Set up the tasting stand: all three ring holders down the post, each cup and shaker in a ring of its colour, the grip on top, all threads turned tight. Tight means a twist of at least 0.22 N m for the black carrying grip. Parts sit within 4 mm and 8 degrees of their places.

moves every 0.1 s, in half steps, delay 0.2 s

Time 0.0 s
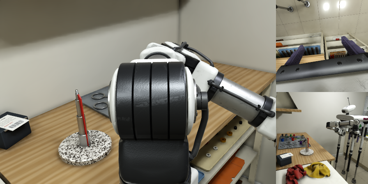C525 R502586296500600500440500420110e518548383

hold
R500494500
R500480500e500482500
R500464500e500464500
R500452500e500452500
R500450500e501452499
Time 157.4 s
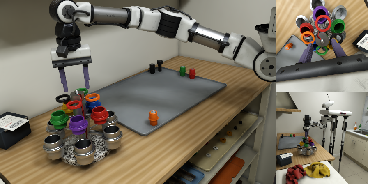C525 R450580434500600500403500476054e526541479

R561520591500506500500
R563524591500506500500
R563526591500508500500
R563528591
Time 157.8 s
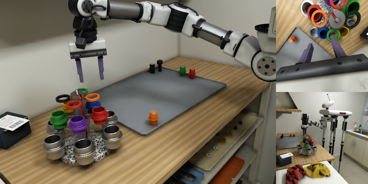C525 R460581450499600500402499479054e536540495

R562526589501506498500
R562526589501506498497
R563526591500508500500
R563526591498506499500
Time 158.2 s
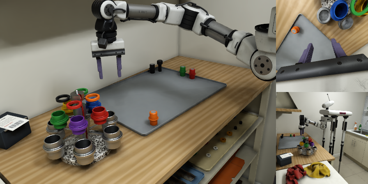C525 R472586466499600500402499482054e552543511

R563526591500506497500
R562528589501506498500
R562528589500506500500
R563526591500506500497
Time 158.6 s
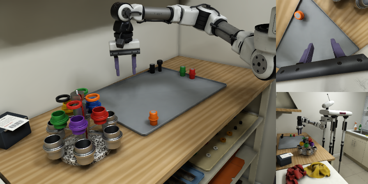C525 R487592487500600500401500488051e569547523

R563526591501508498500e578524523
R562526589501508498500
R562526589500506500500
R563526591500506500500
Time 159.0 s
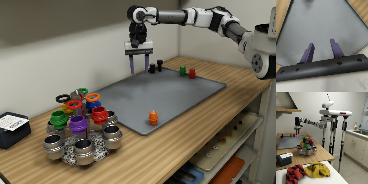C525 R500597506499600500400499493048e587551529

R565526589500506500500
R562526589501506498497
R562526589501506498497
R562526589500506500500
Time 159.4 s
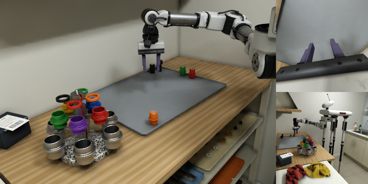C525 R513603525499600500400499497048e603556531

R563526591500506500497
R565526589500506500500
R562524589500506500500
R563522591500508500500
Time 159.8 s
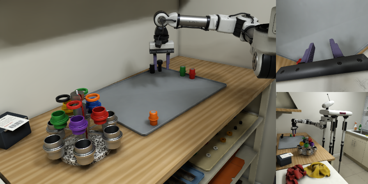C525 R526608544500600500400500501045e615559531

R563520591500508500500
R563518591501506498500
R563516591501506498500
R563516588500506500500
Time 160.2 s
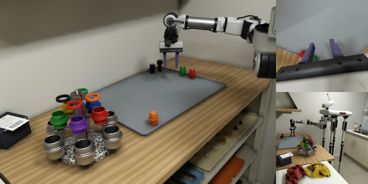C525 R539613563499600499400499506045e623562530

R558512581500506500500
R551508571
R536506554
R524504537
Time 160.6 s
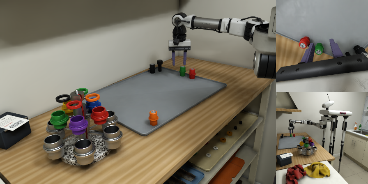C525 R552616582500600499401500510045e626564529

R512502520
R505500507502502501500
R500500500
hold
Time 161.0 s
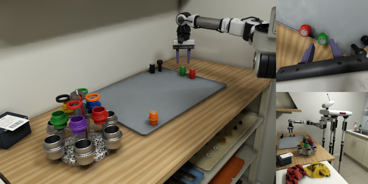C525 R558617590500600500401500511045e625564530

R500502500
R498516503
R498530506
R498538503
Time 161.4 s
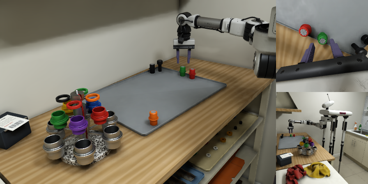C525 R558617590500600500401500512045e625564530

R499538502
R500532500
R502524501500500500472
R502516501
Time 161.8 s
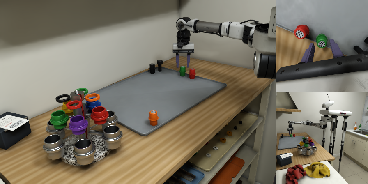C525 R558624591500600500401500512045e625567530

R500508500
hold
hold
R500500500
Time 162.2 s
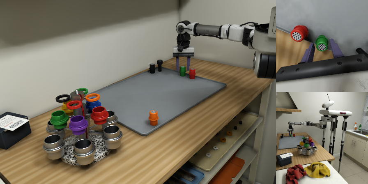C525 R558628591500600500401500511045e625569530

hold
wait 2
R498476496
R491450488
R474438465e500474500
